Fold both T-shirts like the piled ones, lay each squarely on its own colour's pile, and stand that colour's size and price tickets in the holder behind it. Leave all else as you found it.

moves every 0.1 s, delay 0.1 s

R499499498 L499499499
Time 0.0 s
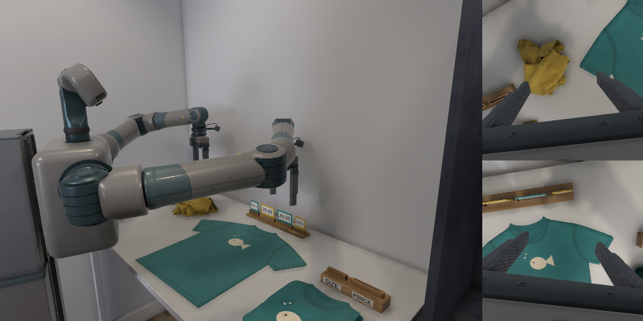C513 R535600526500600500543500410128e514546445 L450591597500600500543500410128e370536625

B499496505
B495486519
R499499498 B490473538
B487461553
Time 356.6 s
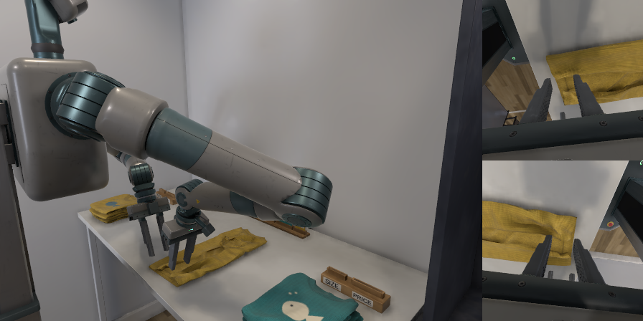C513 R448629464476593527425500433041e527550393 L428629482523594473574500567042e373558574

R499517500 L498518500500500499500e494507497
R499518500 L498519500
R499519500 L498519500
R499518500 L499518500
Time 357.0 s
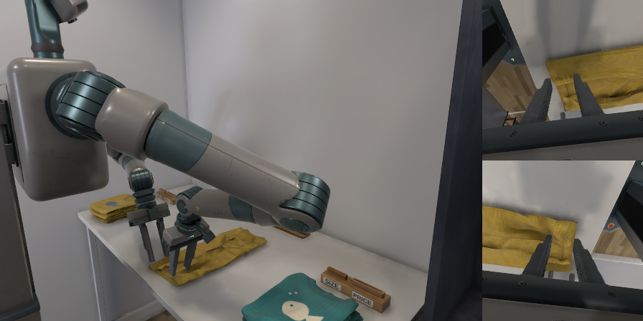C513 R447636464476593526425500433041e526553392 L428636482524593473574500567042e371560573

R500516500500499499500 L498517499
R499511500
L499506500
hold
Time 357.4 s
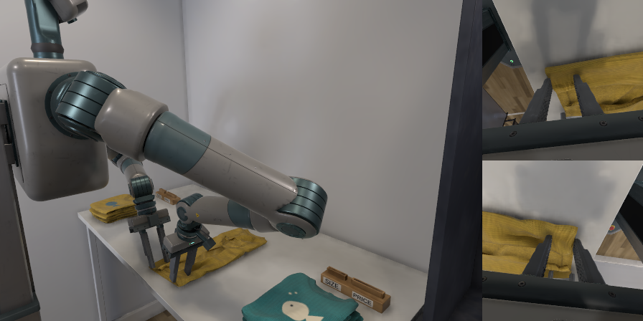C513 R447640464476594526426500433041e525555392 L428640482524593473574500567042e370562572

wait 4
L499500499
R499501500 L499501499
L500502499
R499502500 L500502499
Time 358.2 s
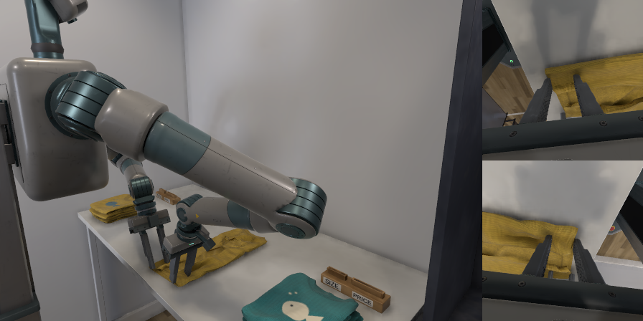C513 R447640464476594526426500433041e524555392 L428640482524593473574500567042e369563571

R499502500 L500502498
R499502500 L500502498
R499502500 L500503498
L500503499
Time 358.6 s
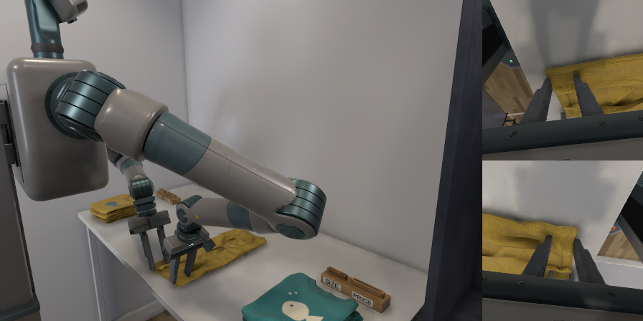C513 R447641465476594526426500433041e524556392 L428641481524593473574500567042e370563571

L500503499
R499501500
R499501500500500500490 L500502499500500500490
R500501501500500500490 L500502500500500500490
R500501501500500500493 L501502501500500500490
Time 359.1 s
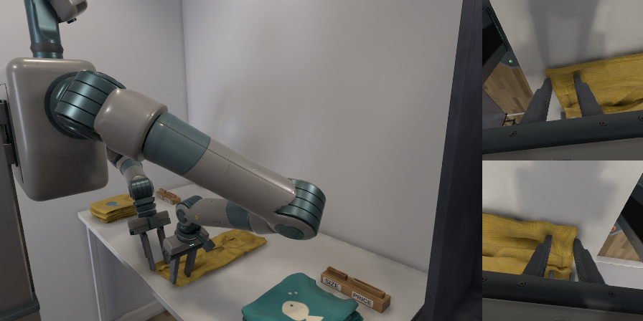C513 R447641465477594527426501433031e524556392 L428641481524593474574499567042e370563571

R501501501 L502502501
R501501502500500500493 L502502502
R502502502 L502502502
R502502502500500500494 L501502502500500501490
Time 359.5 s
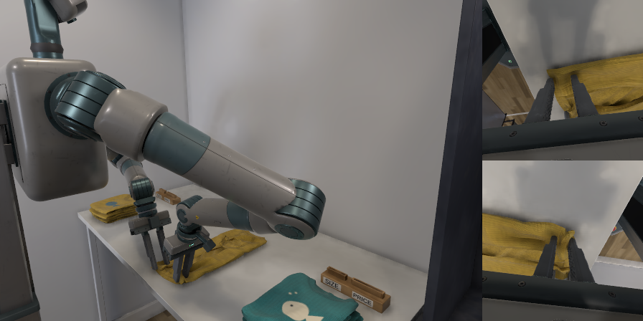C513 R448641465477593527426501433021e524556393 L429641482525593474574499567032e370563571

L502502502500500501490
R502501501500500500493 L502502502499500501490
R502502502
R502502501499501500495 L501503502500500500493
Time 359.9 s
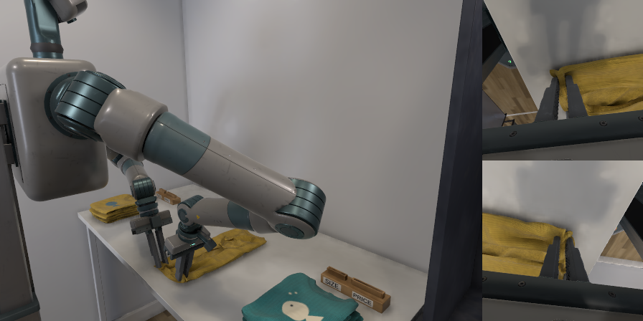C513 R448641466476593527426501433011e524555393 L430641483524593473574500567014e370562571

R502502501
L500502501
R501502500500500500500 L500502501
hold
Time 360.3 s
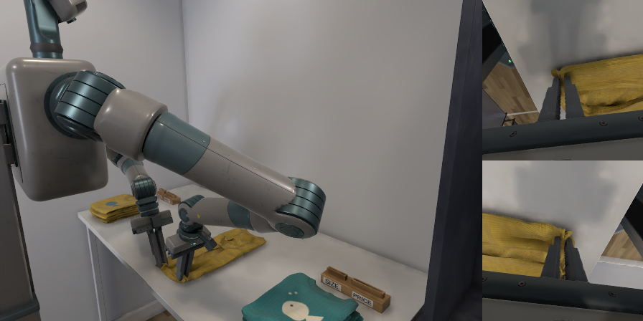C513 R449641466476593527426500433008e524555393 L430641483524593473574500567008e370562571

hold
L500503501
hold
hold
hold
L500502501
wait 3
L500503500
hold
L499502500
hold
hold
L500503500
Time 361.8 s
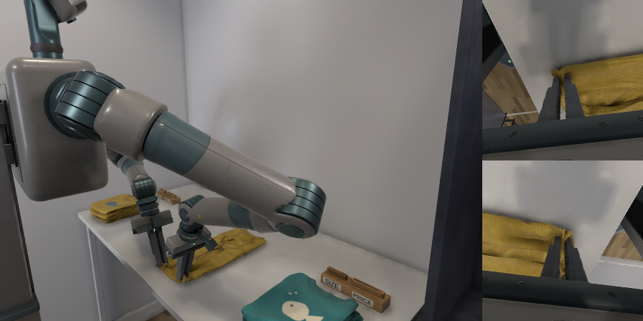C513 R449641466476593527426500433008e524555393 L430641483524593473574500567008e370562571

hold
hold
L499502500
hold
R500503500
L500503500
R500502500
hold
hold
L499502500
hold
hold
L500503500
hold
hold
L499502500
hold
hold
L500503500
hold
hold
hold
L499502500
hold
hold
L500503500
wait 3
L499502500
hold
hold
L500503500
hold
hold
L499502500
hold
hold
L500503500
hold
hold
R501494500499500501500 L500495501499500501500
R502486501 L501487502
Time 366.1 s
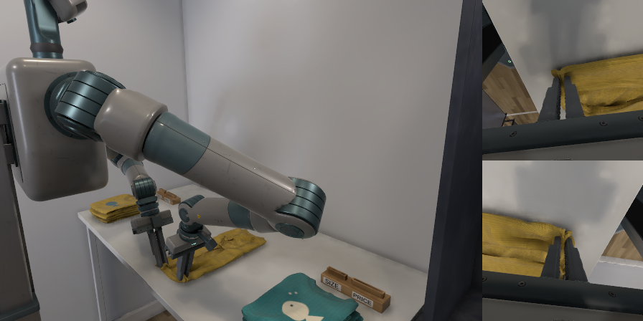C513 R449640466476593527426500433008e524555393 L430641483524593473574500567008e370562571

R503478502498500502500 L502479503498500502500
R503474502 L503473503498501502500
R504471503498500502500 L504471504498501502500
R505471505498500502500e511477507 L506471505498500503500e512476510
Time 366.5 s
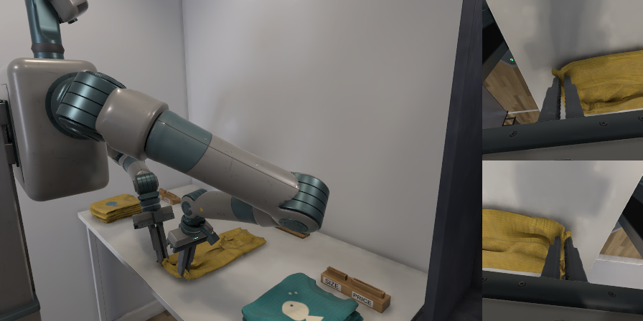C513 R450634467475593525426498433008e527551394 L431635484522593472574503567008e371558574

R507470507498500503500e512474509 L508470507e512474511
R508470508498500503500 L510469508498500503500
R511470510498500503500 L512470510
R513470512498500502500 L514470512498500503500
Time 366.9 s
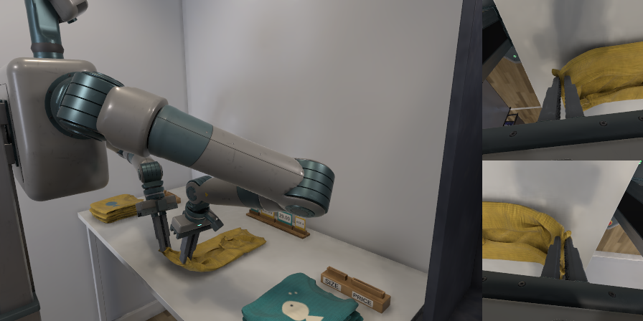C513 R453624470472593523426494433008e530543396 L434625487520593469574506567008e375550577

R515471514498500502500 L516471514498500503500
R517472515498500502500 L518471516498500503500
R519473517498500503500 L520473518498500502500
R521474518497500503500e508472509 L522474520497500502500e506470509
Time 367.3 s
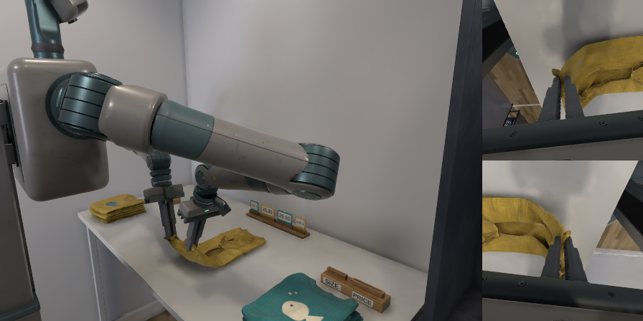C513 R457616474470593521426491434008e533535399 L439617491517593468574510567008e377541581

R523476520497500503500e507473510 L524476521497500502500
R523477521498500503500e505476511 L526478523498500503500
R525479522498500503500e504479511 L527480524498500503500
R526481523498500503500 L528481524498500503500
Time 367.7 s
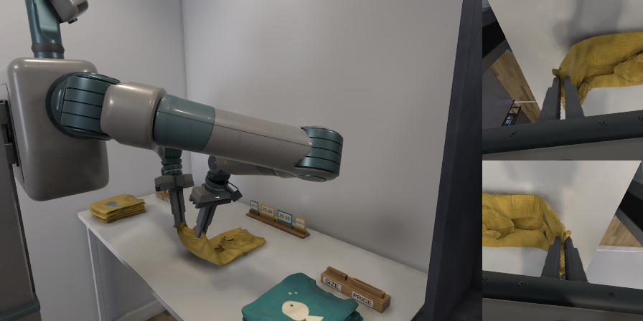C513 R464609481467593518426487434008e535527401 L446610498514593465574514566008e379533583

R528484524498500502500 L529484525498500502500
R528487525498500502500 L530486526498500502500
R529490526498500502500 L531490527498500502500
R529492526498500503500 L531492528498500502500
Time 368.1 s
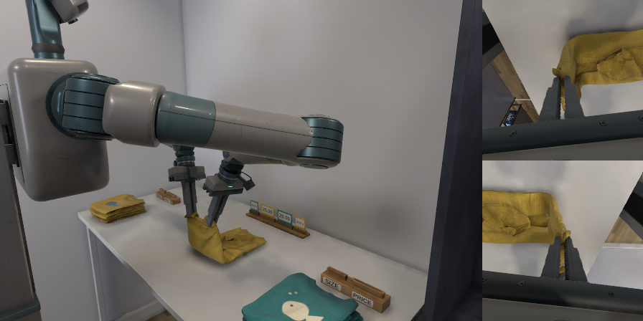C513 R473604489464592516427483434008e535523405 L455605507512592463573517566008e382528583

R530495526498500503500 L531495528498500503500
R530498526498500503500 L532498528497500503500
R529502526498500502500 L532501528
R529504526498500502500e496503525 L531504527498500502500
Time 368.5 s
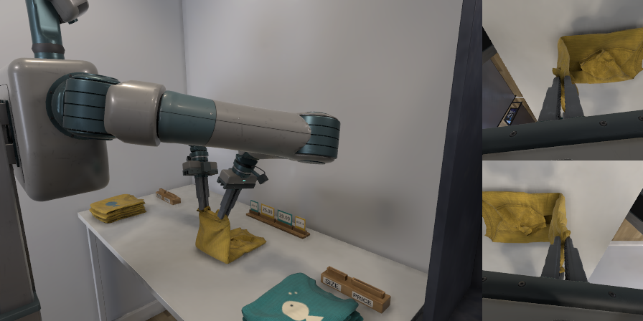C513 R482603497461591513427479435008e535523410 L465604516509591460573522565008e386527582

R528507525498500502500e495505526 L530507526498500502500
R528509524498500502500e494507527 L529509526498500503500
R527513523498500502500e493510526 L528513525498500503500
R525516522498501502500e492512527 L527516524498500502500
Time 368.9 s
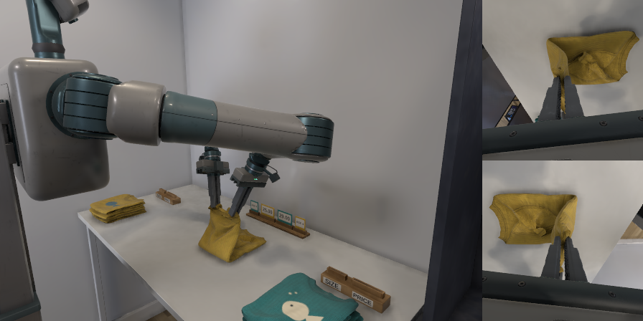C513 R491606506459590511428475435008e533525418 L474606525506590457572526564008e392529579

R523519520498501502500e491514528 L525519521498500502500
R521521519498500502500 L523520520498499502500
R520522518498500503500 L521522518498499502500
R519523516498500502500 L519523517498500502500
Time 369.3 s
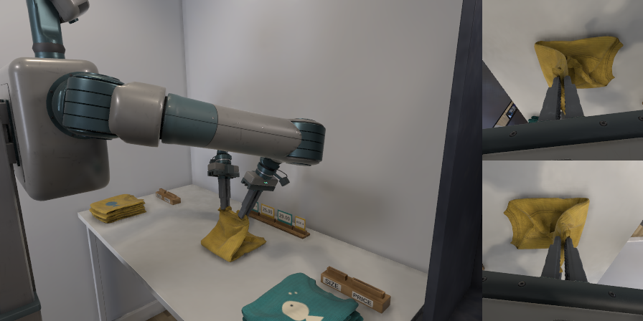C513 R499612513456590508429471436008e530529426 L482612532503589455571530564008e398533575

R516525514498500502500 L517525515499500502500
R513527511498500502500 L514527512499500502500
R511528509498500502500 L511528510499500502500
R509528508498500502500 L509528509499500502500
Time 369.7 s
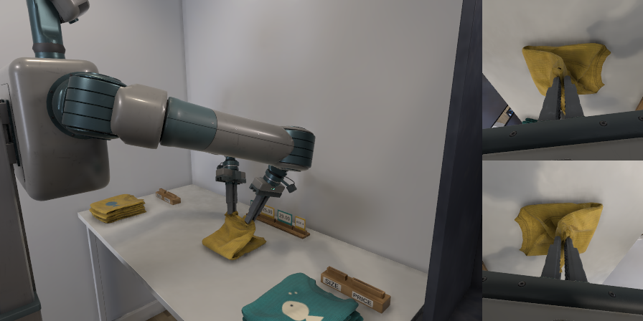C513 R504620518453588506430467437008e525535433 L488620537501588453571533563008e405538569

R507527506 L507527507499500502500
R505527504498501502500 L505527505498500502500
R503526503 L504526504
R502524502 L502524502499500502500
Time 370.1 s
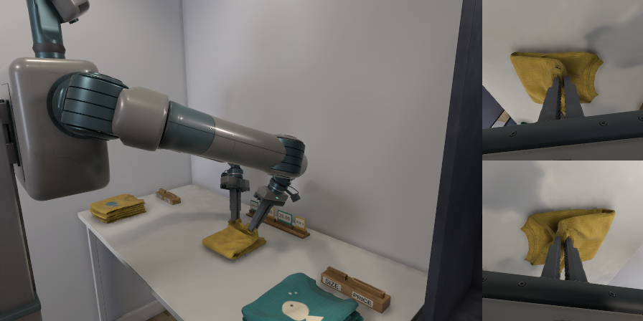C513 R506629520451587504431464438008e521540439 L490629540499587451570536562008e411543563

R500517501499500501500 L501517501
hold
hold
hold
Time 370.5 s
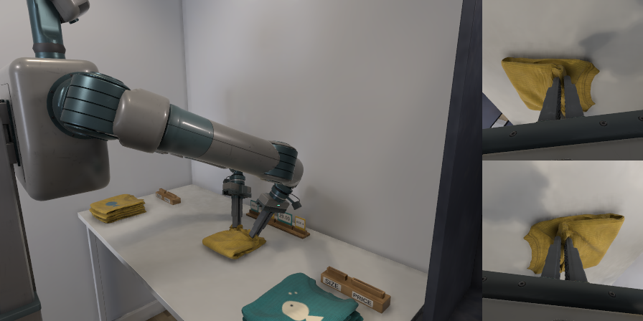C513 R507634520450587503431462438008e518543442 L491635541498586450569538562008e414546559

R499499499
hold
hold
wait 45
R502501502 L501500501
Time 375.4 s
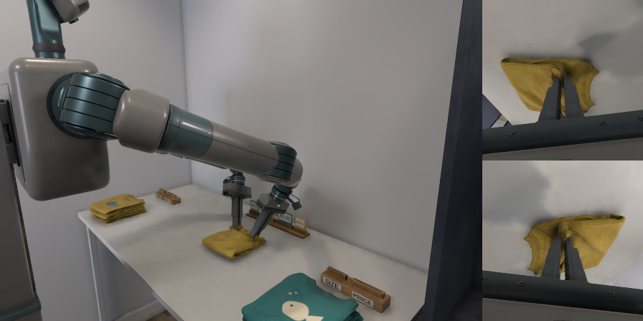C513 R507635520450587503431463438008e518543442 L491635541498587450569537562008e414546559

R504503504500500500497 L504502503500499500497
R506505506501500499504 L505503504500499499504
R506505506502500498510 L505504504501499498510
R505503504503500496505 L504502503503500496506
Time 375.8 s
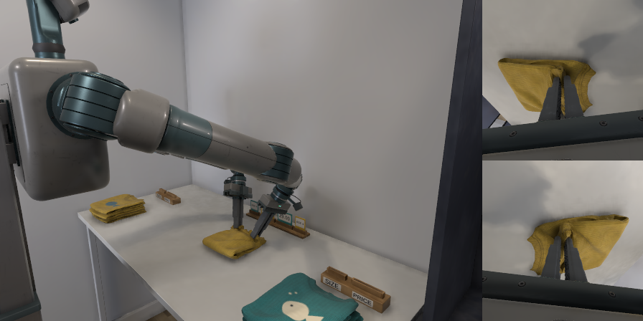C513 R509636522451587504431464438017e516544445 L493636542499587450569537562016e415546558

R504501503504500494504 L503501502505500494505
R503499502505500493500 L502499502506500493500
R502498502506500493500 L502499502506500493500
R503499503506500493500 L503499503506500493500
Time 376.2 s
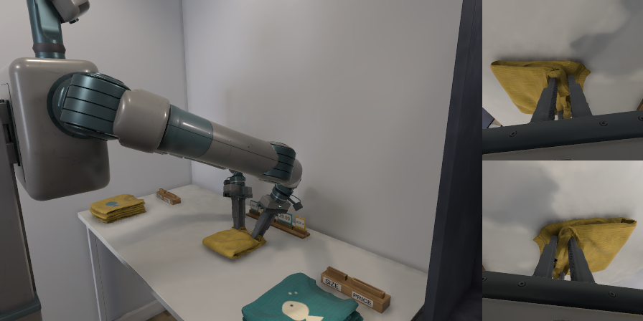C513 R510637523456589508429471436021e518543441 L494636543504589455571529564022e412545561

R504501504506500493500 L504501503506500493500
R506502504507500492500 L505501505506500493500
R505502505507500492503 L505502504506500492503
R506501505507500492500 L505501505506500492500
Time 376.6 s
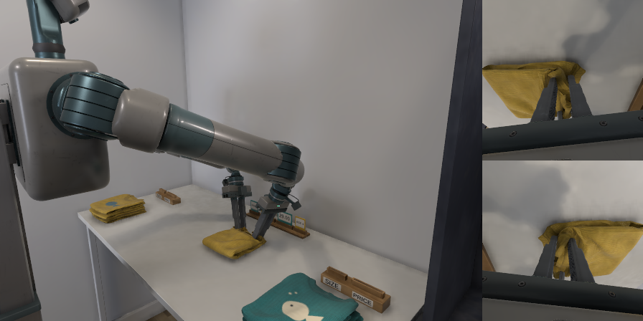C513 R512637525463592515427481434024e521542437 L496637545511592461573519566024e408545564

R506501506506500493500 L505501505506500492500
R508501507506500493497 L507501506506500493500
R510501508505500494500 L509501507505500493500
R512501509505500494500 L510501508505500494500
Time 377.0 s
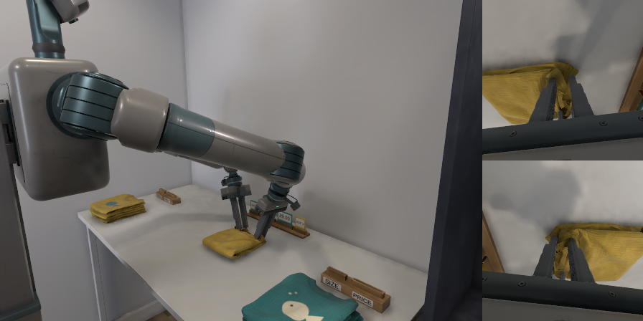C513 R514638527470593521426491433021e522542435 L498638546518593468574509567025e406544566

R512500510505500495500 L511500509504500494500
R511499510504500495500 L510499509504500495500
R510497508504500496504 L509496509503500496500
R507492505 L506492506503500497500
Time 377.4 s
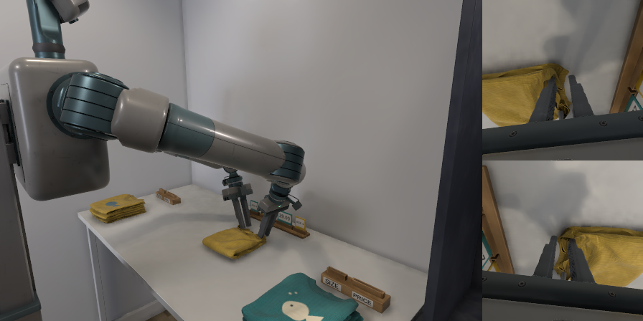C513 R518638531475593525426498433026e522542436 L501638550523593472574502567025e406544566

R504488501 L502488503
R502484499 L499485501e501490504
R500483498500500499500 L498483501500500500503
R499483498 L498483500
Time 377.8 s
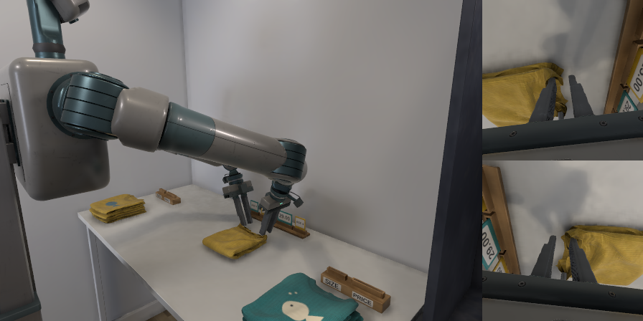C513 R519634531476593527426500433025e523539434 L502634551524593473574500567028e405541568

R499483498500500499503 L497483500
R499484497 L497484500
R500483497 L497483500
R500484497 L498484500
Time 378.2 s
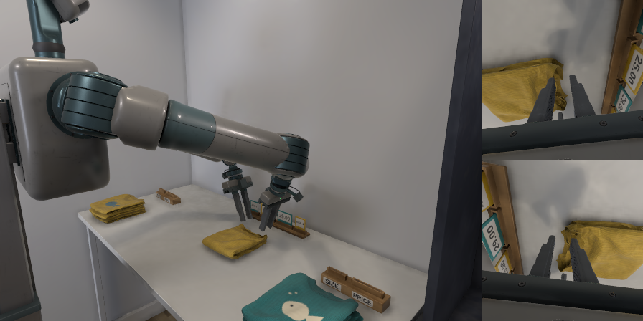C513 R519630530477594527426500433028e525536433 L501629551524593473574500567028e404538570

R500484498 L498484500500500500503
R499484498 L498484500
R499485498e503491501 L498485500
R499489498 L498489500
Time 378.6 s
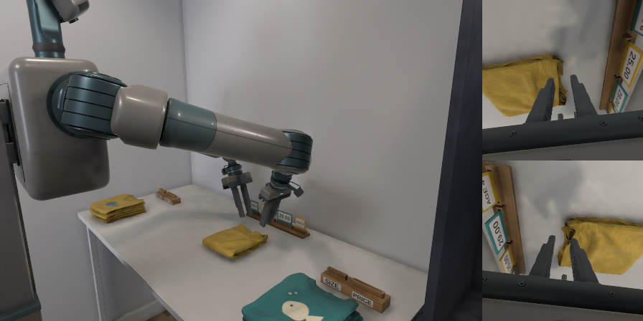C513 R519625530477593527426500433028e526533431 L501625551524593473574500567031e403536571

R500493498
hold
hold
hold
hold
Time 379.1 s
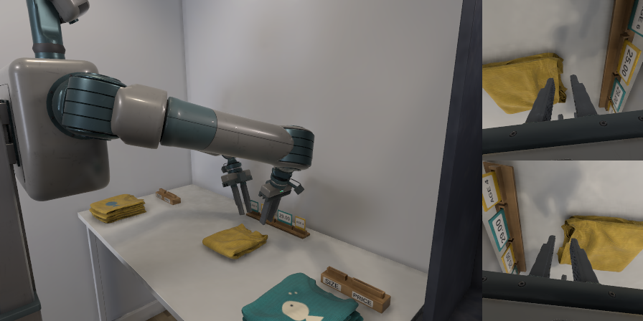C513 R520623530476593527426500433028e527532431 L501623551524593473574501567031e403535572

hold
R499493490500496498503 L494494496502500501500
R500486481499492497504 L490489493503500502504
R501480471499488495500 L486484489504500503500
R502476466498486494500 L483481487505500504507
R502475462498484493500 L481480486506500505500
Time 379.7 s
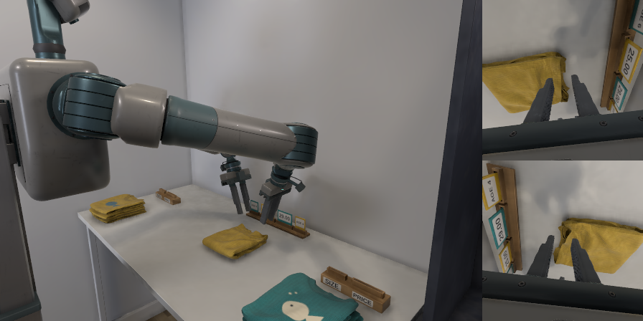C513 R520620524478594524432503427032e530528426 L498620549522594476574500567038e402531574

R502473460498483493504 L480479486506500505503
R502472458498482492500 L479478486507500505500
R503470456497481492500 L478477485507500505504
R503469454497480491500 L477475484507500506500
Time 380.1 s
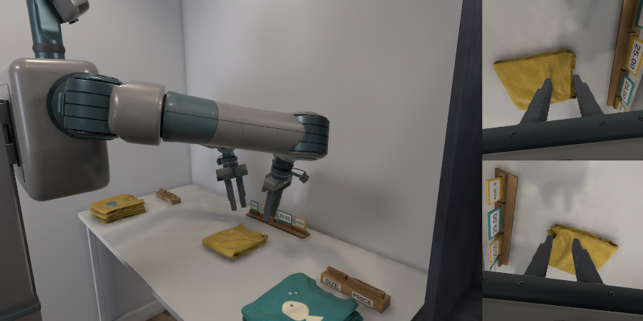C513 R522612512482596519446507416036e534520416 L493614545517597482574499567045e401525576

R503468453497480491500 L477476483507500506500
R501472455497479492500 L479480482506500506500
R500476458497478494503 L482486481505500505500e509484497
R498480461497477495500 L484492481504500504500
